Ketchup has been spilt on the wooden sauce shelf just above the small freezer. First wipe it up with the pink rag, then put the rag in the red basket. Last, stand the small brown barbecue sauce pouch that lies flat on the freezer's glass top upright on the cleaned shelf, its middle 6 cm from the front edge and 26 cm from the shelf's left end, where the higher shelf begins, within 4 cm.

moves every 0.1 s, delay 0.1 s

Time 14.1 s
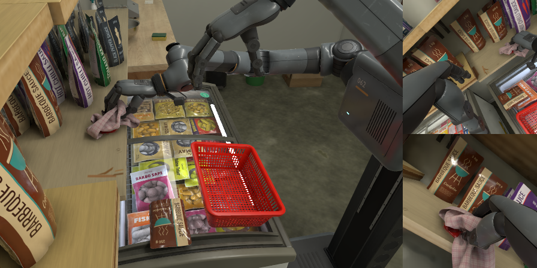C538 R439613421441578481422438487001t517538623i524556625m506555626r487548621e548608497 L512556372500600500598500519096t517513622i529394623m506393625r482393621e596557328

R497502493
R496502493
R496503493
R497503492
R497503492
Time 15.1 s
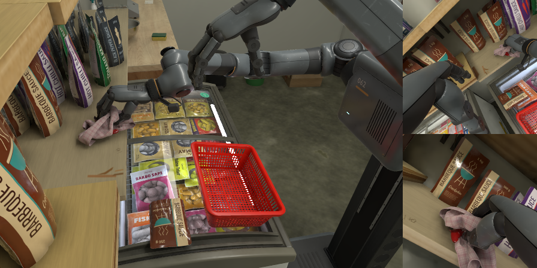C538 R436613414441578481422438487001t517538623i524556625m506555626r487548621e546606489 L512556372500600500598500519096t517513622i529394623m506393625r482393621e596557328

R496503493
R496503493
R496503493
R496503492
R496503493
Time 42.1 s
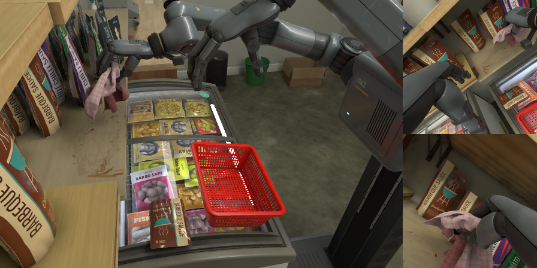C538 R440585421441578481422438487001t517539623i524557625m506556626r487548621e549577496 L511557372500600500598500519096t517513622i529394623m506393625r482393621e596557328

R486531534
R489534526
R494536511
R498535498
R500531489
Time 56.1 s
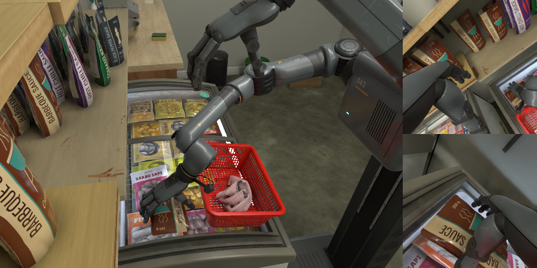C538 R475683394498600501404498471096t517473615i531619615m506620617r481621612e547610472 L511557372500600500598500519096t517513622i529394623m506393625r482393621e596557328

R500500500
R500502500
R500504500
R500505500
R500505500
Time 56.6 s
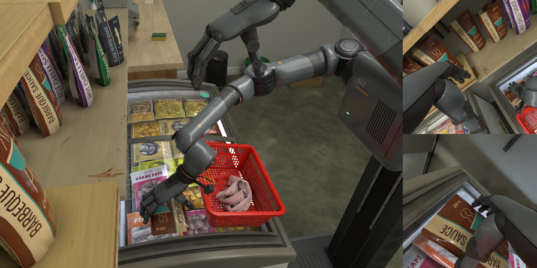C538 R475684394498600501404498471096t517473615i531619615m506620617r481621612e548611472 L511557372500600500598500519096t517513622i529394623m506393625r482393621e596557328

R500500500
hold
R500499500
hold
hold
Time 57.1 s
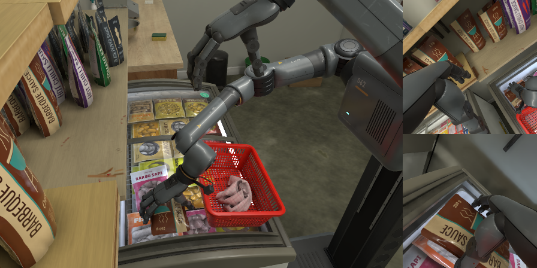C538 R475684394498600501404498471096t517473615i531619615m506621616r481621612e548611471 L511557372500600500598500519096t517513622i529394623m506393625r482393621e596557328

hold
R500498500m500498501r500498501
R500496500t500506502i499494504m500493505r501493505
R500495500t500511505i499490507m500488508r501488508
R500495501t500511505i499490507m500488507r501489507
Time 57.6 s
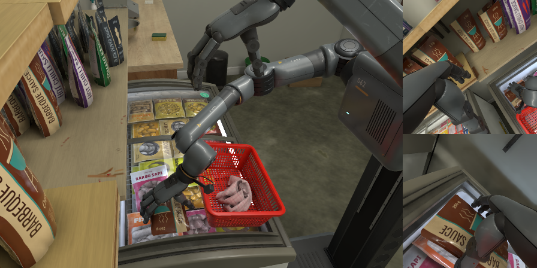C538 R475683394498600501404498471096t517476617i530616617m506617619r481617615e548610472 L511557372500600500598500519096t517513622i529394623m506393625r482393621e596557328

R500496501t500509505i499489506m500487504r501488504
R501497500t500504502i499486504m500486501r501487502
Rt500501500i499486503m500488500r501489501
Rt500505502m500488500r501488500
R500499500t500511503i499491500m500488500r501488500
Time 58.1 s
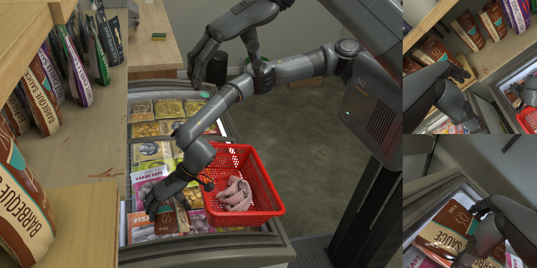C538 R475682394498600501404498471096t517484621i528599625m506598624r483598621e547610472 L511557372500600500598500519096t517513622i529394623m506393625r482393621e596557328

Rt500513503i499488500m500488500r501488500
Rt500512502i499488500m500488500r501488500
Rt500497499i499488500m500488500r501488500
Rt500502501i500497500m500498500r500495500
Rt500515502i500496500m500499499r500496500
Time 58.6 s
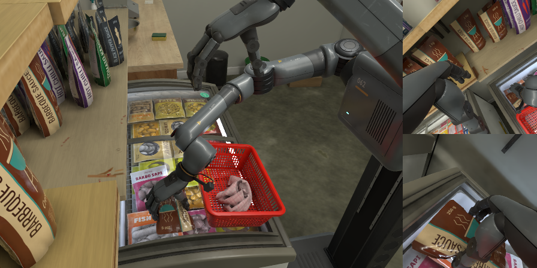C538 R475682394498600501404498471080t517487621i527585625m506583625r484583621e547610472 L511557372500600500598500519096t517513622i529394623m506393625r482393621e596557328

Rt501526504i500494500m500499499
Rt501529503i499490500m500495499
Rt501524502
Rt500521501i499491500m500495500r500496500
Ri499491499
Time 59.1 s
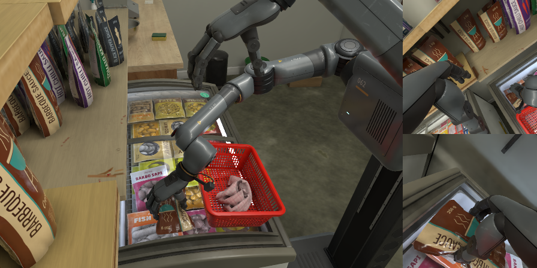C538 R475681394498600501404498471063t517503625i527582625m506582624r484583621e547609472 L512557372500600500598500519096t517513622i529394623m506393625r482393621e596557328

Rt500517499r500495500
Ri499492499m500496499
R500499500t501517499i499492499m500496499r501494500
R500491500t501517498i499491499m500495499r501493500
R499480500499501501500t501517498i499491499m500494499r501492500
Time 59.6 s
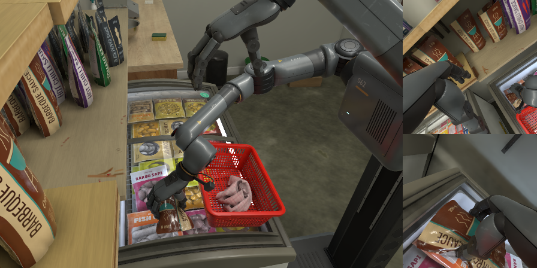C538 R475681394498600501404498471054t517508624i526578624m506578624r484581621e547609473 L511557372500600500598500519096t517513622i529394623m506393625r482393621e596557328

R500468500497503502500t501517498i499490499m500493500r501492499
R502460502494505503500t500517498i499489499m500492500r501490499
R503455503491507505500t500514498m500493500r501490499
R504456505489510506500t500510499r501490500
R503460506488511507500t500507499i500495500m500496500r500498499
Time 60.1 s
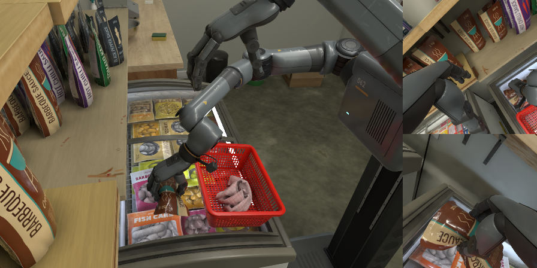C538 R475662394491599490402489481037t517516624i526570624m506570624r485572621e545601480 L511557372500600500598500519096t517513622i529394623m506393625r482393621e596557328

R502465507488511507500t500505499i500497500r500498499
R501468508488511507500t500504499r500497499
R501470509488511507500t500505500i500497500r500499500
R501472509488511507500t500505500i500498500m500499500
R501473510488511507500r500499499
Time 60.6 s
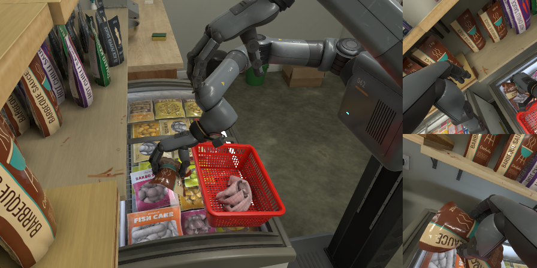C538 R475643398473592471404474506042t517511624i526570625m506567624r485572622e546594492 L511557372500600500598500519096t517513622i529394623m506393625r482393621e596557328

R501473510488511507500t500506500
R500474510488511507500r500499499e502501511
R500474509488511507500i500498500
R500475509488511507500r500500501
R500474509487511507500t500507500r500500501
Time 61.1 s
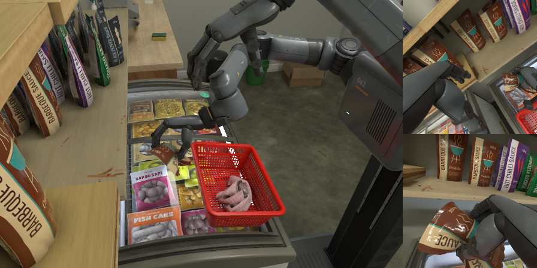C538 R475628403453578458412465533044t517509624i526571625m506568624r485573621e548593499 L511557372500600500598500519096t517513622i529394623m506393625r482393621e596557328

R500475510487511507500r500499500
R500475509488511507500m500499500
R499476509488511507500r500498499
R498476509488511507500e500490498
R498478510488511507500m500499500r500499500e500482496
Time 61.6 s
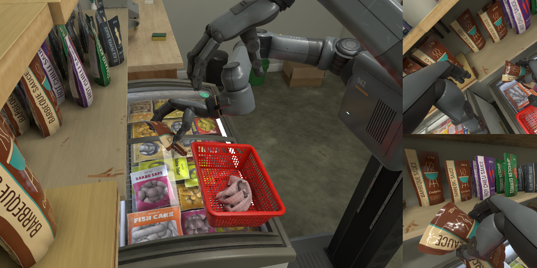C538 R473614408435559453427466559045t516509624i526571625m506568625r485574621e548592501 L511557372500600500598500519096t517513622i529394623m506393625r482393621e596557328

R497478510488512508500e500477492
R497479510488512507500e500478490
R496480510488511507500t501507500e501479491
R495481510488511507500e501479488
R494481511488511507500e501480486
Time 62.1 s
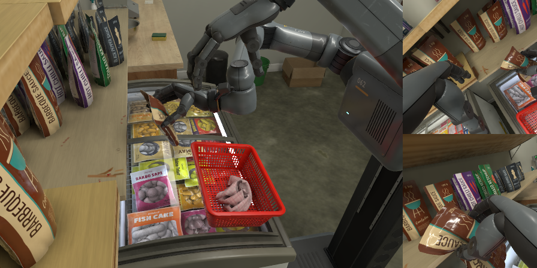C538 R471602414418538457446473580045t516509624i526571625m506569625r485575622e548581498 L511557372500600500598500519096t517513622i529394623m506393625r482393621e596557328

R493482511488511507500e502481486
R492484510487511507500e502482484
R490484510487512507500e502484482
R487484510488512507500e501488481
R482485509488511507500e500493480
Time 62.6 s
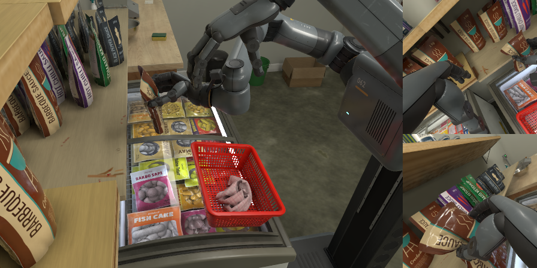C538 R465592420406516470468488594045t516509624i526571625m506569625r485575622e549571490 L511557372500600500598500519096t517513622i529394623m506393625r482393621e596557328

R474488506489509506500e500495474
R466491502491508505500e501497468
R462496497495505503500e501501465
R462500493e501506464
R462502492e503510462
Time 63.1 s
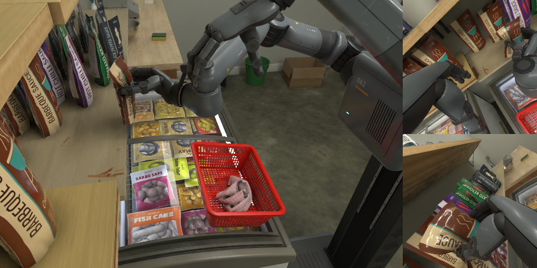C538 R448588421402503482482500598045t516509624i526571625m506569625r485575622e550569474 L511557372500600500598500519096t517513622i529394623m506393625r482393621e596557328

R463503493e503517458
R469506494e505522460
R476510495e507527465
R487513497500499500500e504522477
R496514499e502512491
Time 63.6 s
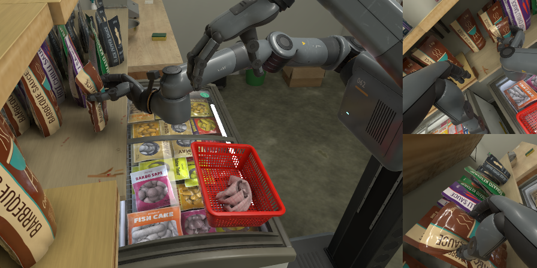C538 R431591418402503482482500598045t516509624i526571625m506569625r485575622e552580453 L511557372500600500598500519096t517513622i529394623m506393625r482393621e596557328

R500509500e500505498
Re500501500
hold
hold
hold
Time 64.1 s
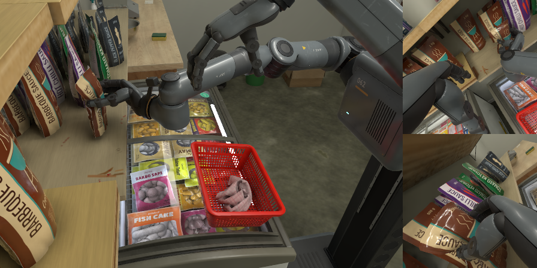C538 R431594418402503481481500598045t516509624i526571625m506569625r485575622e553583450 L511557372500600500598500519096t517513622i529394623m506393625r482393621e596557328

hold
hold
R501499501
hold
hold
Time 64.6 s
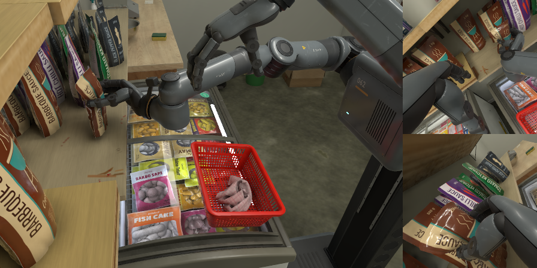C538 R431594418402503481481500598045t516509624i526571625m506568625r485575622e553583451 L511557372500600500598500519096t517513622i529394623m506393625r482393621e596557328

hold
hold
hold
hold
hold
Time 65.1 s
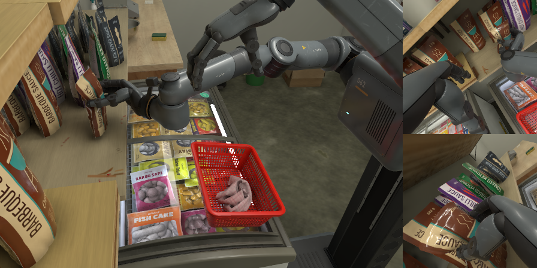C538 R431594418402503481481500598045t516509624i526571625m506568625r485575622e553583451 L511557372500600500598500519096t517513622i529394623m506393625r482393621e596557328

hold
R501500500
R501502500
R500503500
R500504500
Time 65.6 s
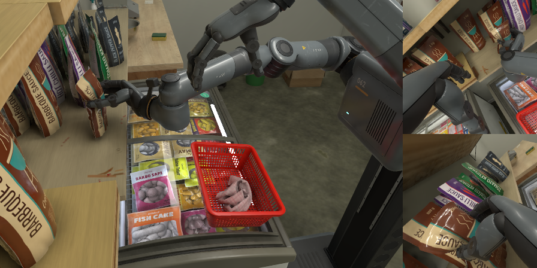C538 R431595418402503481481500598045t516509624i526571625m506568625r485575622e553583451 L511557372500600500598500519096t517513622i529394623m506393625r482393621e596557328

R501499500
hold
hold
hold
R500499500
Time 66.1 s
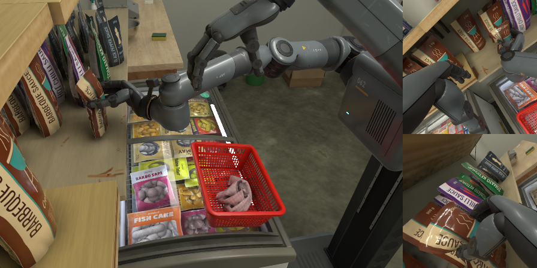C538 R431595418402503481481500598045t516509624i526572625m506568625r485575622e553583451 L511557372500600500598500519096t517513622i529394623m506393625r482393621e596557328

hold
hold
Rt500504500i500501500m500503500r500502500
Rt500486500i502521499m500524500r498518499
Rt500467492i504542491m500545493r496539492
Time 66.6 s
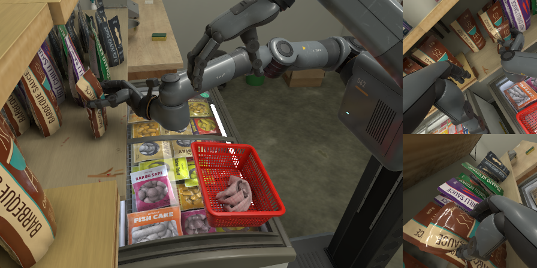C538 R431595418402503481481500598048t516508624i526573625m506570625r485576622e553583450 L511557372500600500598500519096t517513622i529394623m506393625r482393621e596557328

Rt501459483i505549484m500552486r495548484
Rt502469483m500541482r497535486
Rt501482488i502518490r498518490
Rt499487491i501509494m500509494r499509494
Rt499494494m500503498
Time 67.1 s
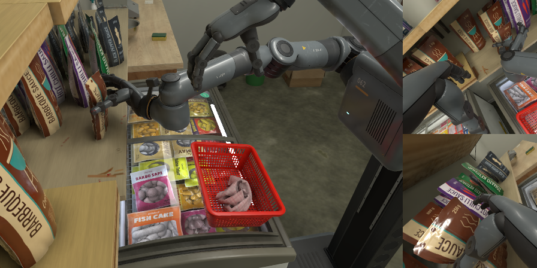C538 R431595418402503481481500598096t518467611i531626610m506629608r480627607e553583450 L511557372500600500598500519096t517513622i529394623m506393625r482393621e596557328

Rt500498497i500503497r500503498
Rt500499498
hold
R501500500
R509499502
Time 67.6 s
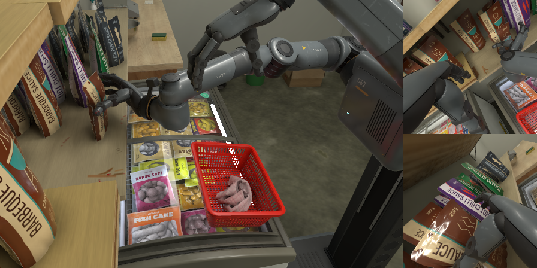C538 R431595418402503481481500598096t517463606i532630606m506631607r479631604e553583450 L511557372500600500598500519096t517513622i529394623m506393625r482393621e596557328

R519497504
R530495507
R539494509
R543493510
R544494509
